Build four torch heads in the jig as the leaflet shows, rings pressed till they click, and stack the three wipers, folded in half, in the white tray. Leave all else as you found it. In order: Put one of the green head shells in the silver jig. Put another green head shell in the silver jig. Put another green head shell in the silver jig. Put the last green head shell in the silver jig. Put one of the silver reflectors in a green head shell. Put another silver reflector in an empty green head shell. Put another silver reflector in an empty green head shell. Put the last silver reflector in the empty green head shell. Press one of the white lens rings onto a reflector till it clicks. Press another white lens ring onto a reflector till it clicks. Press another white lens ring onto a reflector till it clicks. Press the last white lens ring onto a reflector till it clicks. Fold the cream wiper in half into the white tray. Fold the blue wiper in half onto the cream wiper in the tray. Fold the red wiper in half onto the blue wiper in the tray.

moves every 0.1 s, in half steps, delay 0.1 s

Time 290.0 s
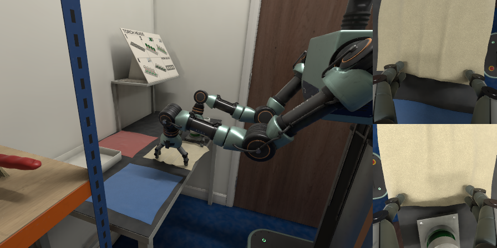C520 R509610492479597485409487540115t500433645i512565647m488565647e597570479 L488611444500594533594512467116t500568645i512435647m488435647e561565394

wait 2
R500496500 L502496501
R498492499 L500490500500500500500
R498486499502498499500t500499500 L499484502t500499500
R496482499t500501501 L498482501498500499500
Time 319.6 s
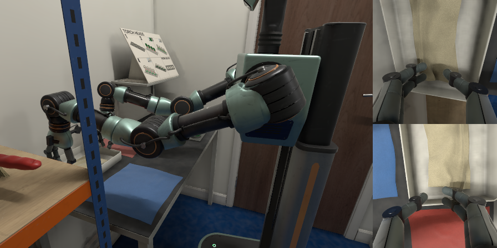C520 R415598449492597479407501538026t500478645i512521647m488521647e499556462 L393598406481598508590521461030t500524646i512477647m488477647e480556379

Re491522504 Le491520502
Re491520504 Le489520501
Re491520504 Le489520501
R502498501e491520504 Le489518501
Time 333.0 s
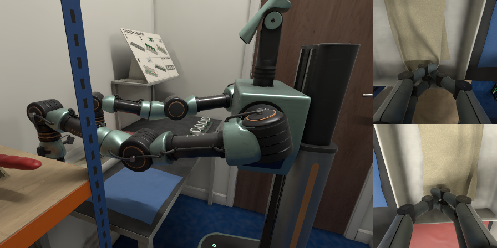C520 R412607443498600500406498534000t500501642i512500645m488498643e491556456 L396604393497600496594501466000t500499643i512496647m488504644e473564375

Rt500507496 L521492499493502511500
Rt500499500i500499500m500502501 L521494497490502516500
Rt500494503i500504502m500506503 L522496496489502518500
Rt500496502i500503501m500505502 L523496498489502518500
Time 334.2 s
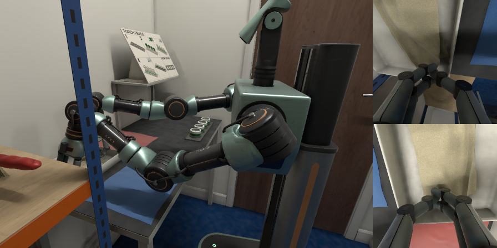C520 R412607443498600500406498534000t500501643i512501645m488498644e491556456 L404602391472594482590519461000t500499643i512496647m488504644e486587384

Rt500499500i500499500m500502501
Rt500501500i500498500m500501501
hold
Rt500499500i500500499m500502501 L500498500
Rt500494502i500504501m500506503
hold
Rt500501499i500498499m500501500
Rt500504498i500496498m500499499
hold
Rt500506497i500494497m500498499
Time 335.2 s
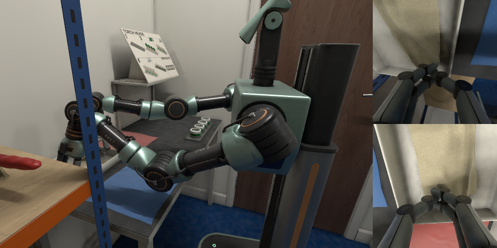C520 R412607443498600500406498534000t500501643i512500645m488497643e491556456 L404602391472594481590519461000t500499643i512496647m488504644e486587384

Rt500506497m500497499
Ri500495497m500498499
Rt500504498i500496498m500499500
Rt500503498i500497498
Rt500504498
Rt500503498
Rt500505497i500495498m500498499
hold
Rt500506497m500497499 L502496501
Rt500505498m500498500 L501494502
Rt500504498i500497498m500499500 L501492504503500503500
Rt500499500i500501500m500503501 L502488509505500503500
Rt500495502i500504501m500506502 L501484511507502504500
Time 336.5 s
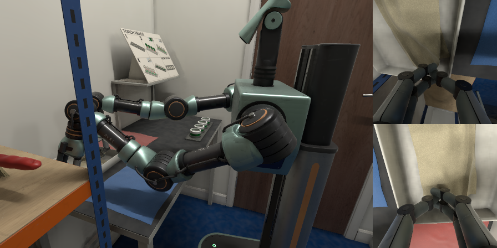C520 R412607443498600500406498534000t500501643i512500645m488497644e491556456 L403601392471594482590520461000t500499643i512496647m488504644e486587384

Rt500499500i500499500m500503501 L500478515511502505500
Rt500507496i500494497m500497498 L502474517513500506500
Rt500508496i500492497m500495498 L501472519515502506500
Rt500507496i500493496m500496498 L501474519515502506500
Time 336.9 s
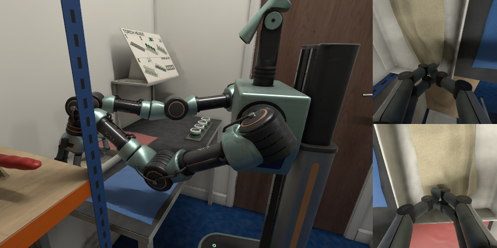C520 R412607443498600500406498534000t500501643i512500645m488498643e491556456 L403597395468594490589526462000t500499643i512496647m488504644e486586384

Rt500505497i500495497m500498499 L499476518513502506500
Rt500502499i500498499m500501501 L499476518513502506500
Rt500504498i500496498m500499500 L502478517511500505500
Rt500506497i500495498m500497499 L503480513510500503500
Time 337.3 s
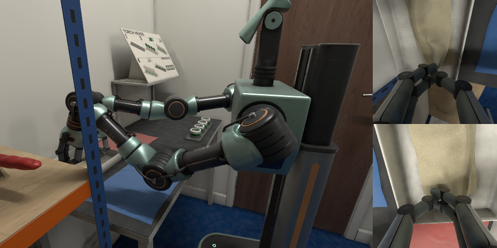C520 R412607443498600500406498534000t500501643i512500645m488497643e491556456 L403592399464593500587533464000t500498643i512496647m488504644e485586384

Rt500503498i500497498m500499499 L502486509508502502500
Rt500502499i500498499m500501500 L501492504
L502498501502500501500
Rt500506497i500494497m500497499 L502498501
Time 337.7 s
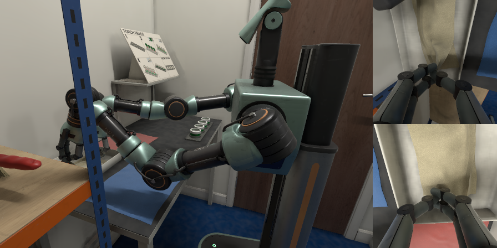C520 R412607443498600500406498534000t500501643i512500645m488498643e491556456 L402590401462592505586537465000t500498643i512496647m488504644e485585383

hold
Ri500495497m500497499
Rt500503499i500497499m500499500
R504494501t500502499i500498499m500500501 L502494501
R504488501t500501499m500501500e498484501 L502488501e498490499
R506478502t500496502i500502501m500505502e499476502 L502478501e500480500
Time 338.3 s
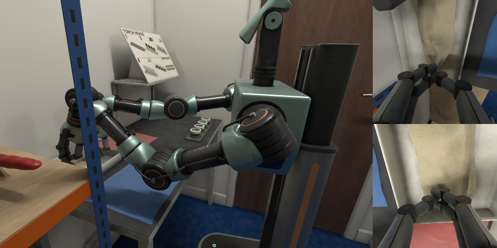C520 R411607443498600500406498534000t500501643i512500645m488498644e491555456 L402589401462592505586537465000t500498643i512496647m488504644e485585383

R506470500m500504502e499468502 L504470501e500472500
R506462500t500503498i500497498m500499500e499460502 L504462501e500464500
R506454500t500499500i500499499m500502501e499452502 L502454501e498456499
R506448502t500498501i500501500m500503502e499448502 L502448501e496452499
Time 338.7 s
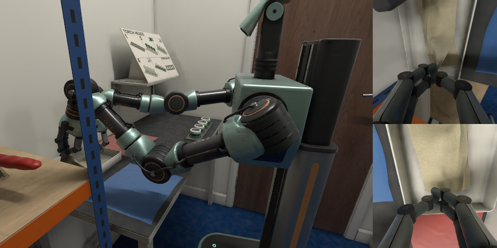C520 R412600443498600500406498534000t500501643i512500645m488498644e491550456 L402582402462592505586537465000t500498643i512496647m488504644e485579383

R506444502t500503499i500497499m500499500e498446501 L502444499e494450498
R506450502t500505497i500495498m500498499e499450502 L502450499e496454499
R506458502t500499500i500499500m500502501e499454502 L502456501e498458499
R506460502t500495502i500503501m500505502e499454502 L502458501e500460500
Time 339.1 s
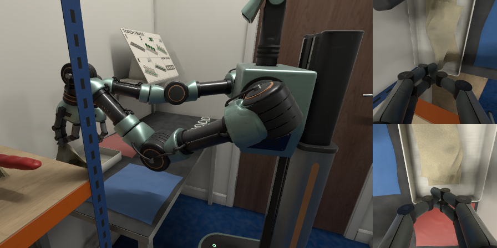C520 R412589443498600500406498534000t500501643i512500645m488497644e491539456 L402571401462592505586537465000t500498643i512496647m488504644e484569383

R506456502t500499500i500499499m500502501e499454502 L502456501e500458500
R506454500t500502499i500498499m500501500e499452502 L502454501e498456499
R506458500t500504498i500496498m500499500e499454502 L502458501e498458499
R504460499t500506497i500495497m500498499e499454502 L502460501e500460500
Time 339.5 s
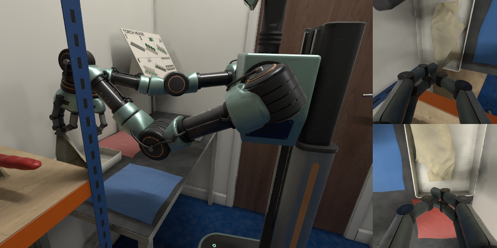C520 R412580443498600500406498534000t500500643i512500645m488498644e491531456 L402562402462592505586537465000t500498643i512496647m488504644e484560383

R506460502e499454502 L502460501e500460500
R506456502t500503499i500497499m500499500e499452502 L502456499e500458500
R506454502t500504498i500496499e499450502 L504452499e498456499
R506456502t500503498i500497499e499452502 L504456501e498458499
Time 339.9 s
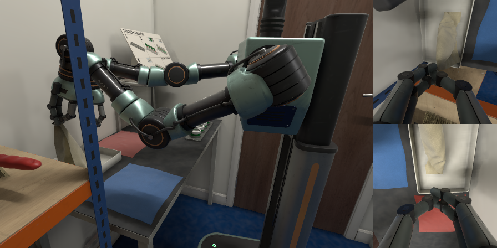C520 R411571443498600500406498534000t500501643i512500645m488497644e491522456 L402554401462592505586537465000t500498643i512496647m488504644e484551383

R506460500t500497501i500502500m500504502e499456502 L502460501e500460500
R506458502t500495502i500503501m500506502e499456502 L502458501e498458499
R506460502t500500501i500500499m500502501e499456502 L502458501e498458499
R506460502t500505498i500495498m500498499e499456502 L502460501e498460499
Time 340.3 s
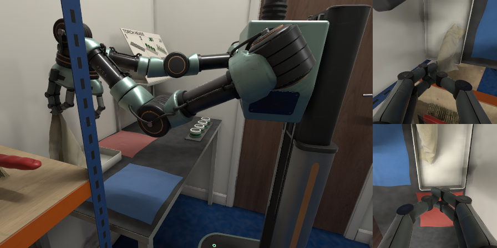C520 R411562443498600500406498534000t500500643i512501645m488498644e491513456 L402545402462592505586537465000t500498643i512496647m488504644e484542383

R506462500e499456502 L502462501e500462500
R506460500t500497501i500501501m500504502e499454502 L502460499e500460500
R508458500t500494503i500504502m500506503e499454502 L504458499e500458500
R508454502t500494502e499452502 L504454501e498456499
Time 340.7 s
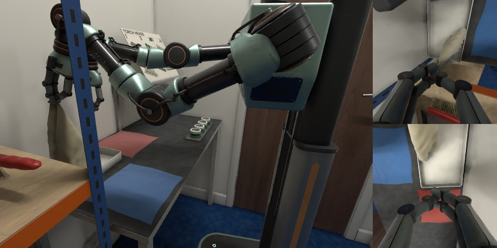C520 R411554443498600500406498534000t500501643i512501646m488498644e491504456 L402536401462592505586537465000t500498643i512496647m488504644e484534383

R506456502i500503501e499452502 L504456501e498456499
R506456502e499450502 L502456501e498456499
R506456502t500497501i500501500m500504502e499452502 L502458501e498456499
R506464502t500500501i500499499m500502501e499456502 L502464501e501462498
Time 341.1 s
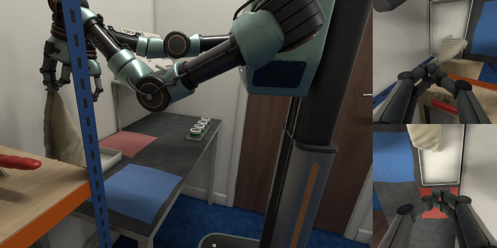C520 R411544443498600500406498534000t500500643i512501646m488498644e491495456 L402527402462592505586537465000t500498643i512496647m488504644e484524383

R508474500t500501500i500498499m500501501e499462502 L502472499e502468499
R508482500t500501500i500499499m500502501e499472502 L502480499e502480499
R506490500t500494502i500503501m500506502
hold
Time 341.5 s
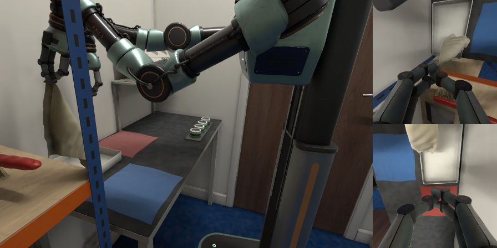C520 R412540443498600500406498534000t500501643i512501645m488498644e491488456 L402522401462592505586537465000t500498643i512496647m488504644e485518383

Rt500495502
R506496502t500503498i500496498m500499500
Rt500505497i500494497m500498499 L504496501
hold
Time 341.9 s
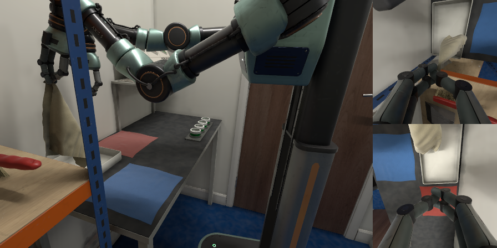C520 R411540443498600500406498534000t500501643i512501645m488498644e491488456 L402522401462592505586537465000t500498643i512496647m488504644e485518383

Rt500506497m500498499
Ri500494497m500497499
hold
Rt500505498i500495498m500498500
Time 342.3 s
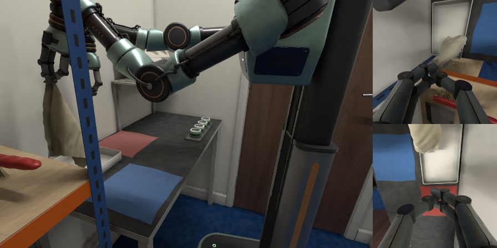C520 R411540443498600500406498534000t500501643i512500645m488497643e491488456 L402522401462592505586537465000t500498643i512496647m488504644e485518383

Rt500503499i500497499m500500501
Rt500500499i500499500m500502501
Rt500494502i500504501m500507502
Rm500506502
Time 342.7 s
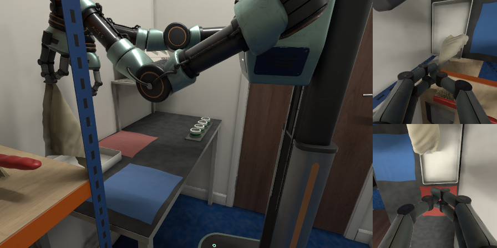C520 R411540443498600500406498534000t500500643i512500645m488498644e491488456 L402522401462592505586537465000t500498643i512496647m488504644e485518383

Rt500503499i500497498m500499500
Rt500510494i500491495m500494497
hold
Rt500505498i500495498m500498500
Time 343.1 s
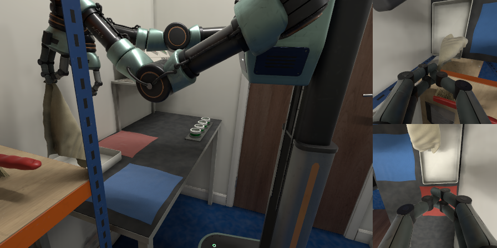C520 R411540443498600500406498534000t500501642i512500645m488497643e491488456 L402522401462592505586537465000t500498643i512496647m488504644e485518383

Rt500507496i500494497m500497498
hold
Rt500501500i500499500m500502501
Rt500505497i500495497m500498499
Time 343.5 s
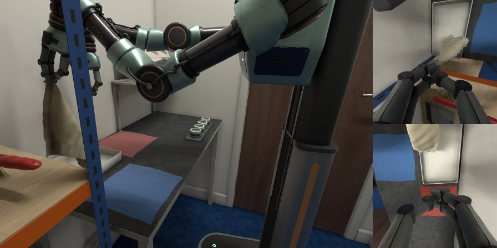C520 R411540443498600500406498534000t500501642i512500645m488497643e491488456 L402522401462592505586537465000t500498643i512496647m488504644e485518383

hold
Rt500501499i500498499m500501501
Rt500505497i500495498m500498499
Rt500507496i500493497m500496498
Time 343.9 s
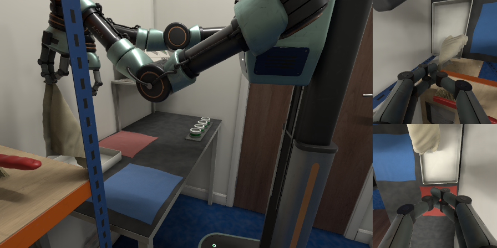C520 R411540443498600500406498534000t500501643i512500645m488498644e491488456 L402522401462592505586537465000t500498643i512496647m488504644e485518383

Rt500506497i500494497m500497499
hold
Rt500505498i500496498m500498500
Rt500502499i500498499m500500501
Rt500499500i500499500m500502501
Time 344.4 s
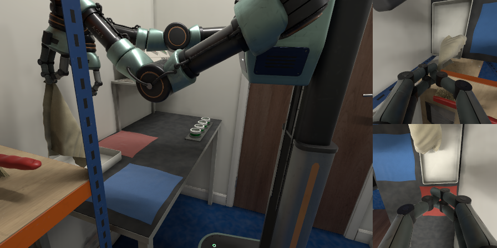C520 R411540443498600500406498534000t500501643i512500645m488497644e491488456 L402522401462592505586537465000t500498643i512496647m488504644e485518383

Rt500495502i500503501m500505502
Rt500496502i500502501
Rt500501500i500499499m500502501
Rt500502499i500498499m500501500
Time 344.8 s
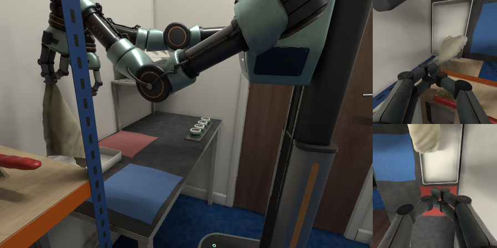C520 R411540443498600500406498534000t500500643i512501645m488498644e491488456 L402522401462592505586537465000t500498643i512496647m488504644e485518383

Rt500499500i500500499m500503501
Rt500498501i500501500
Rt500502498i500497498m500499500
Rt500507496i500493497m500496498
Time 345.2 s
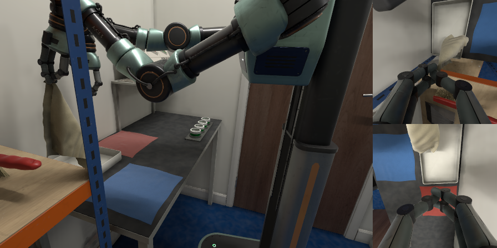C520 R411540443498600500406498534000t500501643i512501645m488498644e491488456 L402522401462592505586537465000t500498643i512496647m488504644e485518383

hold
Rt500508496i500492497m500495498
Rt500507497i500494497m500497499
Rt500505498i500496498m500498500
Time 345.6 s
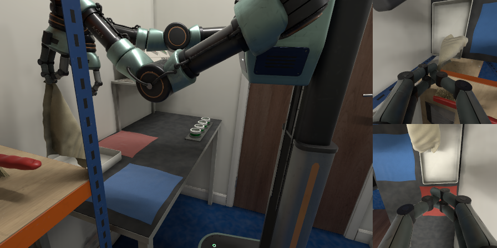C520 R411540443498600500406498534000t500501643i512500645m488497643e491488456 L402522401462592505586537465000t500498643i512496647m488504644e485518383

Rt500499501i500501500m500503502
Rt500495502i500504501m500506502
Rt500494502i500504501m500506502
Ri500503501m500506502
Rt500504498i500495498m500498500
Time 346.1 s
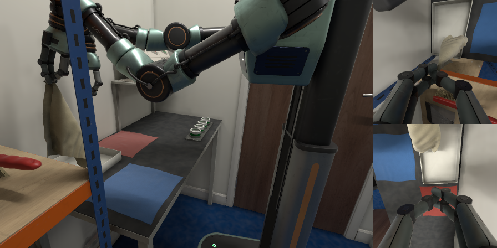C520 R411540443498600500406498534000t500500643i512501645m488498644e491488456 L402522401462592505586537465000t500498643i512496647m488504644e485518383

Rt500508496i500492496m500495498
Rm500496498
Rt500500499i500499500m500502501
Rt500499500m500503501
Rt500501499i500498499m500501500
Rt500506497i500495497m500498499 B497499499
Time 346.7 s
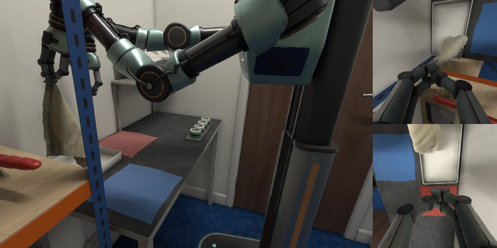C520 R411540443498600500406498534000t500500643i512500645m488498644e491488456 L402522401462592505586537465000t500498643i512496647m488504644e485518383

Rt500507497i500494497m500497499 B488496496
Rt500507496i500494497m500496499 B475492492
Rt500505497i500495497m500498499 L514492504499500502500 B463488488
Rt500501500i500499500m500501501 L517488505 B452485485
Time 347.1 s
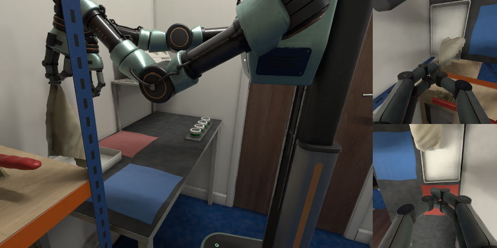C520 R415541445499600500406499535000t500501643i512500645m488497644e497489457 L406523404463593506586537464000t500498643i512496647m488504644e490518385

Rt500501499i500498499 B446483483
Rt500503498i500497498m500499500 B442482482
Rt500498501i500501500m500503502 B443482482
Rt500502499i500497499m500501500 B449484484
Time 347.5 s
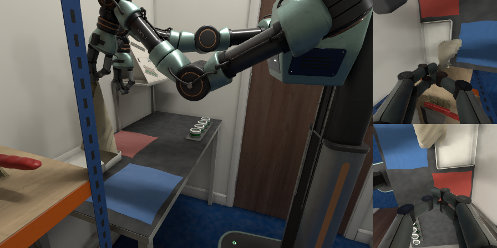C520 R443539456498600500408498540000t500501643i512500645m488498644e524489464 L432522415462592508584538460000t500498643i512496647m488504644e513518392

Rt500505498i500496498m500499499 B456487486
Rt500502499i500498499m500501500 B468490489
Ri500498499 B481494493
hold
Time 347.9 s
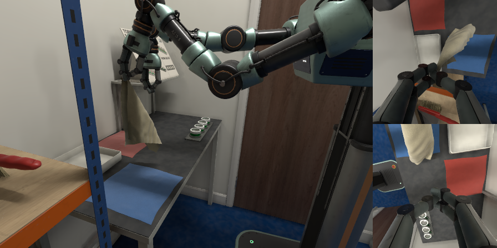C520 R466539464498600500410498544000t500501643i512500645m488498644e546488468 L453521424462592509582538456000t500498643i512496647m488504644e532518397

Rt500502499
Ri500497499m500500501
hold
Rt500501500i500498499m500501501
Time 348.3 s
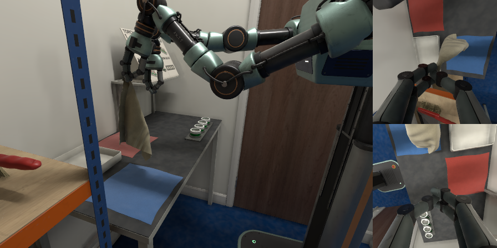C520 R466540464498600500410499544000t500501643i512501645m488498644e548488469 L452523424463592509582537456000t500498643i512496647m488504644e533518397

Rt500496502i500502501m500505502
Rt500494502i500504501m500506502
hold
Rt500496501i500502500m500505502
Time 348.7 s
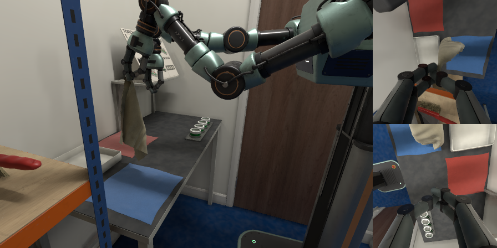C520 R468539464498600500410498544000t500500643i512501646m488498644e548488469 L454522424463592509582538456000t500498643i512496647m488504644e534518397

Rt500506497i500494497m500497499
Rt500510495i500491496m500494498
Rt500510495i500491496m500494498
Rt500503499i500496499m500499500
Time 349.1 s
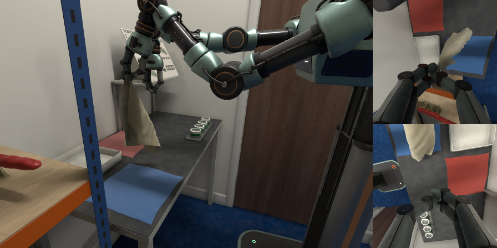C520 R467540464498600500410498544000t500501643i512500645m488497644e548488469 L453522424463592509582537456000t500498643i512496647m488504644e534518397

Rt500496502i500503501m500505502
Rt500494503i500504502m500507503
Ri500504501
hold
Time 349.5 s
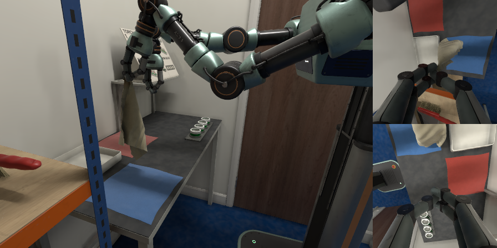C520 R467540464498600500410498544000t500500643i512501646m488498644e548488469 L454522424463592509582537456000t500498643i512496647m488504644e534518397

Rt500495502
hold
Ri500502501
Rt500496502m500505502
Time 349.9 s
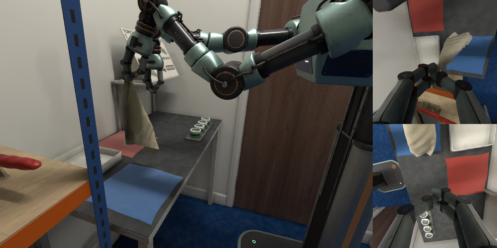C520 R467540464498600500410498544000t500500643i512502646m488498644e548488469 L454522424463592509582537456000t500498643i512496647m488504644e534518397

Rt500496501i500501500m500504502
Rt500495502i500502501m500505502
Rt500496501i500502500
Rt500502499i500497498m500501500
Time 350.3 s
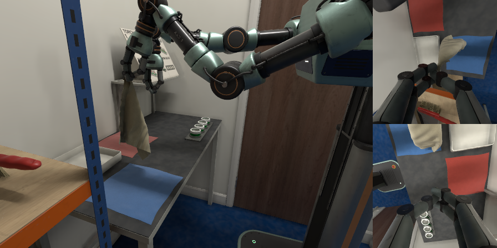C520 R467540464498600500410498544000t500500643i512501646m488498644e548488469 L454522424463592509582537456000t500498643i512496647m488504644e534518397

hold
Rt500507496i500493496m500496498
Rt500507496i500493497
Rt500508496i500493497m500496498
